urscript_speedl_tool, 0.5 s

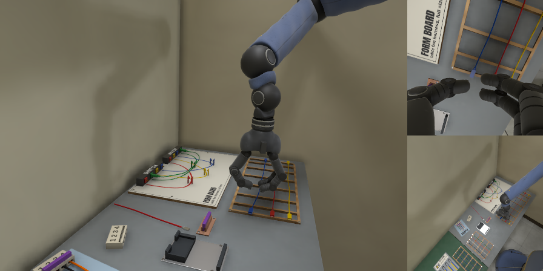R 164 362 742, -2 100 0, 100 2 -3, 17, tips 0 -20 159, 15 19 160, -15 19 160. Base. Camera 446, 1 27 96, 100 -4 0

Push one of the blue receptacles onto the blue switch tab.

speedl(in_tool([0.041, 0.002, 0.110, -0.02, -0.01, -0.02]), a=5)
rq_move(227)
set_thumb([0.000, 0.000, 0.000])
set_index([0.000, 0.000, 0.000])
set_middle([0.000, 0.000, 0.000])
set_base([0.000, 0.000, 0.000])
